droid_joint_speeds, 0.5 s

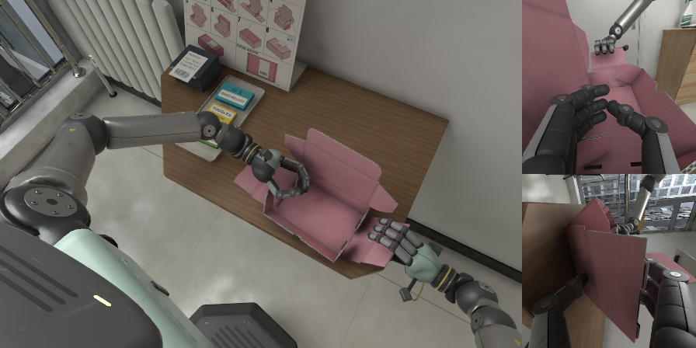R joints 57 46 -95 72 -7 63 46, 537 -105 75, -6 99 -10, -2 10 99, 60, tips 0 -40 145, 23 38 146, 0 38 146, -23 38 146. L joints 36 53 -62 88 -30 43 112, 510 107 79, 10 -98 -18, -98 -7 -21, 0, tips 0 6 137, 23 -9 142, 0 -9 143, -23 -9 143. Torso joints 743. Base. Camera 185 -116 913, 31 35 -88, 68 -73 -6

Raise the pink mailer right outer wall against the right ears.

[0.00, 0.00, 0.00, 0.00, 0.00, 0.00, 0.00, 0.52, 0.000, 0.001, -0.002, 0.000, 0.000, 0.000, 0.000, 0.000, 0.000, 0.000, 0.000, 0.000, 0.02, 0.01, -0.01, 0.01, 0.00, -0.01, -0.04, 0.78, 0.000, 0.019, 0.009, 0.000, -0.013, 0.004, 0.000, -0.013, 0.004, 0.000, -0.024, 0.006, 0.000, 0.000, 0.000, 0.000]
